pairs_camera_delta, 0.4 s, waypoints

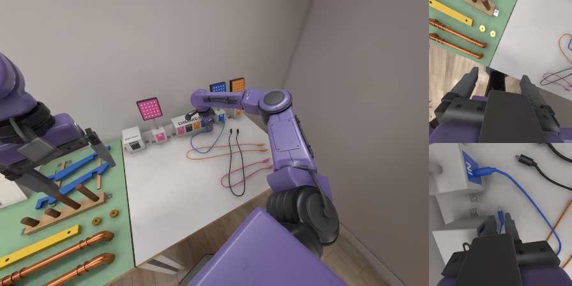R -29 -93 820, 16 51 85, 52 69 -51, 21. L -280 65 305, 0 70 72, 74 -48 47, 94. Base. Head -42 46. Camera 1381, 0 -70 -71

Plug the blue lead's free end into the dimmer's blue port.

R: position x=-4 y=+16 z=+18 rotation rx=+0.0 ry=-0.3 rz=-0.4 | L: position x=+0 y=+0 z=+0 | base forward=+0 left=+0 turn_left=+0.0
